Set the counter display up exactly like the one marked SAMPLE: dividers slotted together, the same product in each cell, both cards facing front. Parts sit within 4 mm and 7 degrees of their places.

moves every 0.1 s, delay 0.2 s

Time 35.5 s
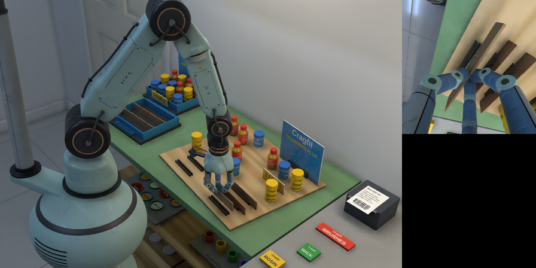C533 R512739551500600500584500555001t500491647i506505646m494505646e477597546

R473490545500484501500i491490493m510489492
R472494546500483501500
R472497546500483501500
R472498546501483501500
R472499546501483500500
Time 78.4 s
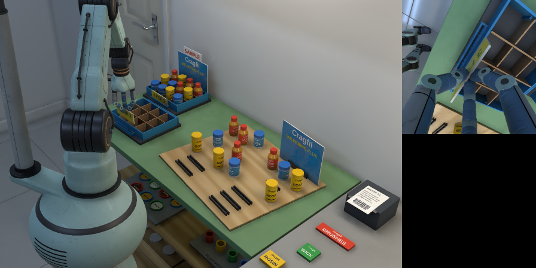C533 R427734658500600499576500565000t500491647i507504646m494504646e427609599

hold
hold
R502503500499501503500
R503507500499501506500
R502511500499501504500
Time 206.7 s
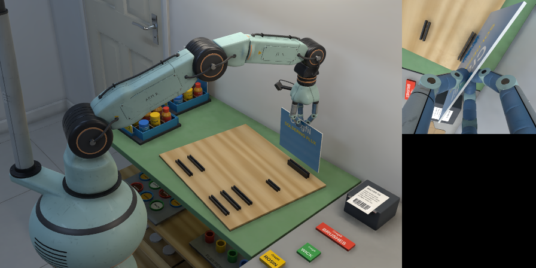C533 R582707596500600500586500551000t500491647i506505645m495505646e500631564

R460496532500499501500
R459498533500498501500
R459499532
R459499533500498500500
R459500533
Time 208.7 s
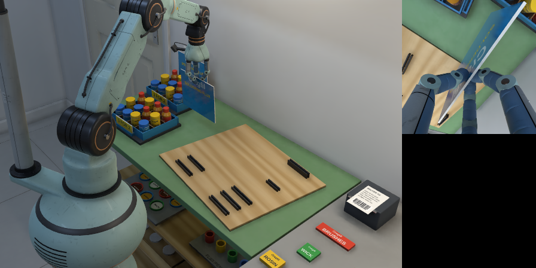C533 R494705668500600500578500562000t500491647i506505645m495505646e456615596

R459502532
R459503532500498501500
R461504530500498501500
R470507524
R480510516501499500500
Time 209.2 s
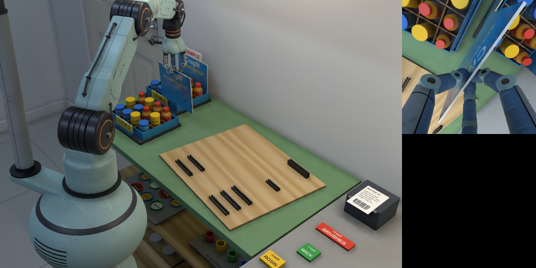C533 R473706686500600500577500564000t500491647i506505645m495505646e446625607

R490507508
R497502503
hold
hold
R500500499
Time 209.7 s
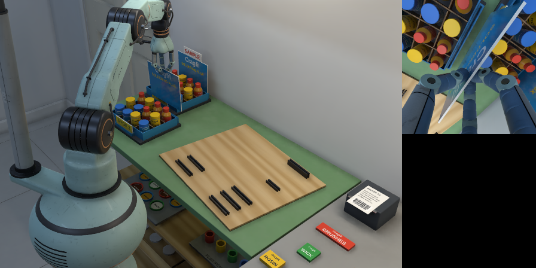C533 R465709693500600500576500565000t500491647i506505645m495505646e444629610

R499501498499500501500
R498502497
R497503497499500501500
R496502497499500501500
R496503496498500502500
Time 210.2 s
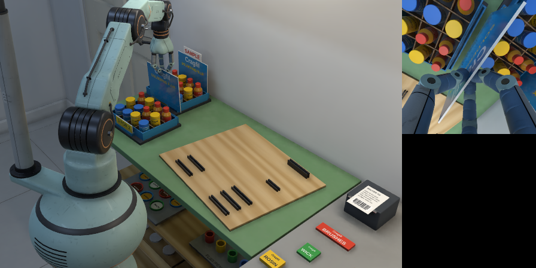C533 R464710692499600499576501565000t500491647i506505645m495505646e444628610

R497503496
R497503497499500501500
R496502497499500501500
R498501496500500502500
R502500496502500503500
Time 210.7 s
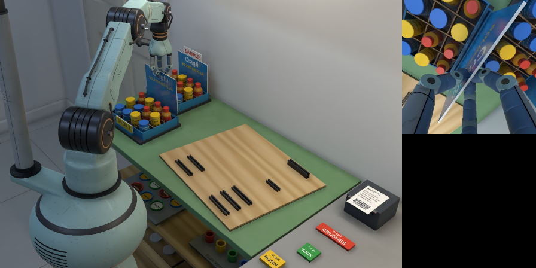C533 R462711690496600497576505565000t500491647i506505645m495505646e444628610

R503501497502500503500
R501504499
R500505500
R499505501
R500504500
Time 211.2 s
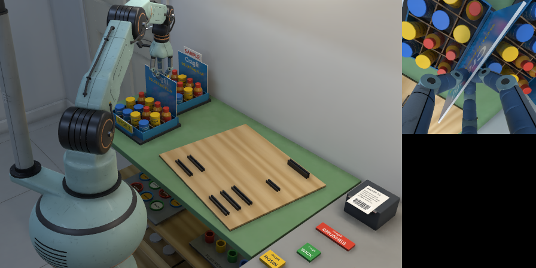C533 R463712689493600499576506565000t500491647i506505645m495505646e445627608

R502503498
R502502498
R501503499
R499505501500500499500
R499505502499500499500
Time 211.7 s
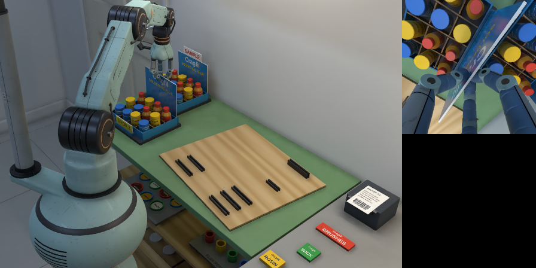C533 R463714688493600499576506565000t500491647i506505645m495505646e445627608

R498505502499500499500
R498505501499500499500
R499506501499500499500
R499506501
R499505501
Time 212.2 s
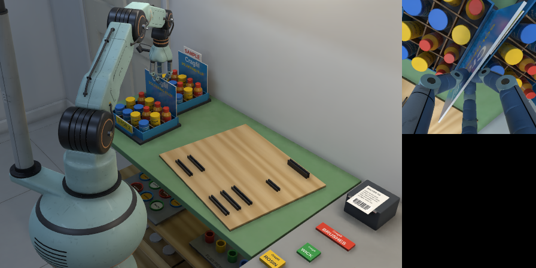C533 R462717689495600497576506565000t500491647i506505645m495505646e445630610

R499505501499500499500
R500505501
R500504501
hold
hold
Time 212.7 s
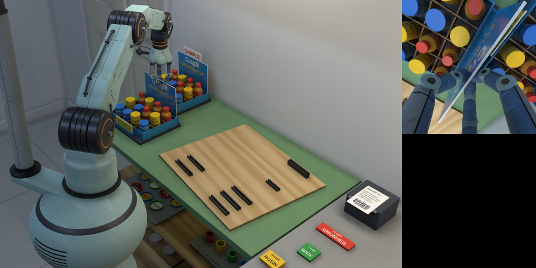C533 R462720690496600496576506565000t500491647i506505645m495505646e444632611

Rt500510494i489493493m511493492
Rt500502499i497498499m503498499
Rt500498500i501501500m499501500
Rt500497500i503502500m497502500
Rt500494500i506503500m494503500
Rt500493499i506503500m493503500
Rt500495500i505502501
Rt500498500i503501501m496501500
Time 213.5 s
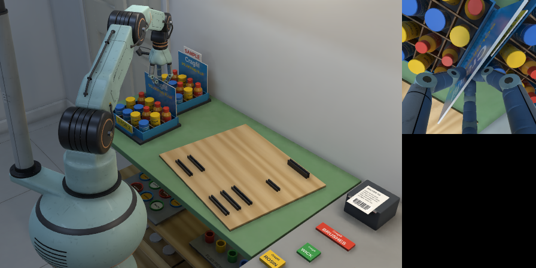C533 R462720689496600496576506565012t500484647i511508645m489508646e444632611

Ri502500501
Rt500501500
R500499500
R500498500
R500498500
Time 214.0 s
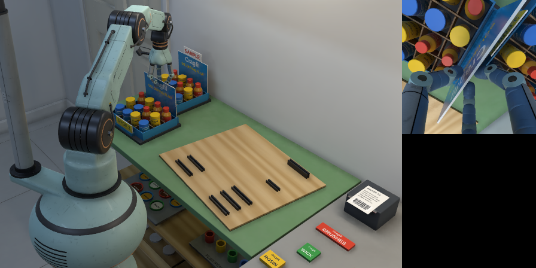C533 R462720689496600496576506565018t500483646i514508647m486509646e444632611

R500498500
hold
R500499500
hold
hold
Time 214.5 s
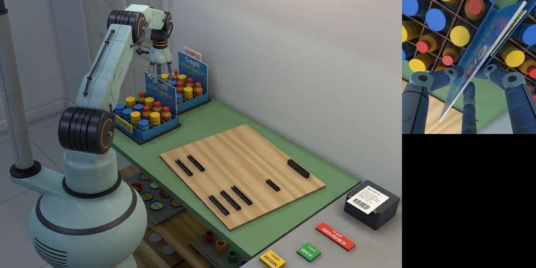C533 R462719689496600496576506565018t500483646i514508647m486509646e444631611

R500494500
R500487500t500495500i505503500m495502500
R499479499
R496473498501500499500t500495500i505503500m495503501
R486469492t500493500i507504500m493504501
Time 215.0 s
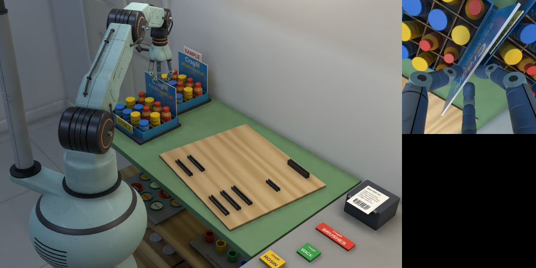C533 R462714689496600496576506565025t500479646i517510646m482510646e444629610

R475470486501500499500i505503500m495503500
R465478481t500491500i508505500m492505500
R461488478500500499500
R459493477500500499500
R459493478501500499500
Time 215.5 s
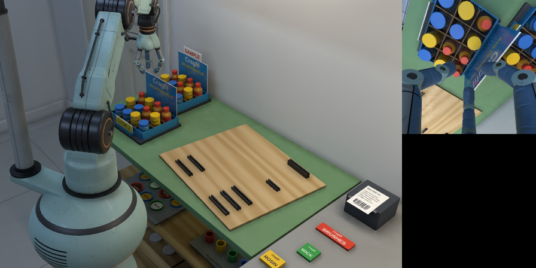C533 R447701682498600498576503565046t500469647i527516647m473515647e436613601

R459493478
R460493478501500500500
R468495482
R476496487500500500500
R487498493
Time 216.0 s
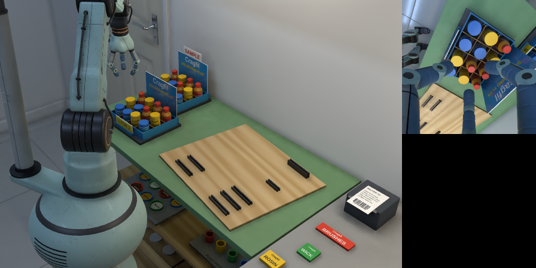C533 R426698671500600500576500565050t500467647i528517647m472516647e426601591

hold
hold
hold
hold
hold
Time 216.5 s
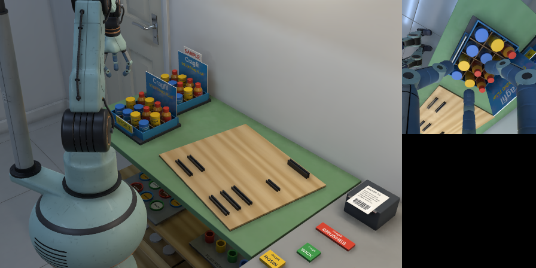C533 R423697669500600500576500565050t500467647i528517647m472516647e425600589

hold
hold
hold
hold
hold
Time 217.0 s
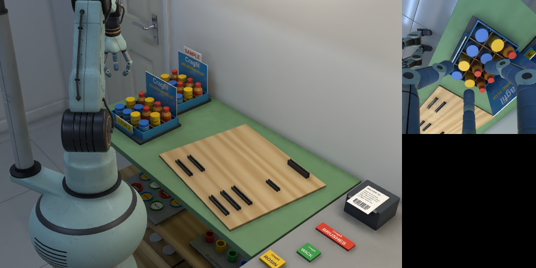C533 R423697669500600500576500565050t500467647i528517647m472516647e425600589

hold
hold
hold
hold
hold
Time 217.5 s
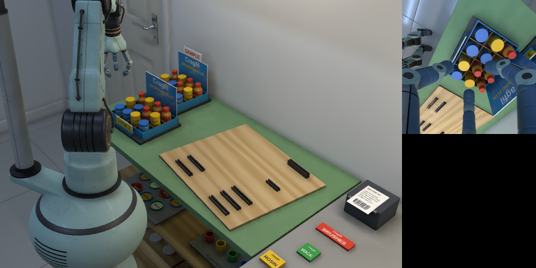C533 R423697669500600500576500565050t500467647i528517647m472516647e425600589

done
